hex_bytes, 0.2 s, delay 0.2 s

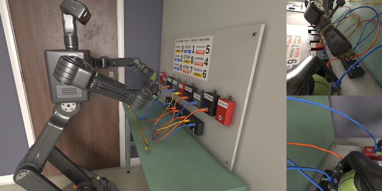R 139 380 1140, 68 71 16, -23 0 97, 2, tips 12 34 124, 16 57 125, 7 45 63, -10 43 56, -22 41 51. L 101 264 1248, 68 71 16, -23 0 97, 2, tips 14 -34 125, 16 -57 126, 6 -45 63, -11 -43 56, -22 -42 51. Base. Camera 497, 1 29 96, 100 -2 0

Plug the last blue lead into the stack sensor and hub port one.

7FB817817800800800FFA8027E68018028138008007FF7F38008008008008008007F47EF819800800800FEE7FF80E8007F47E580080080080080180E80A7FE813810800800800
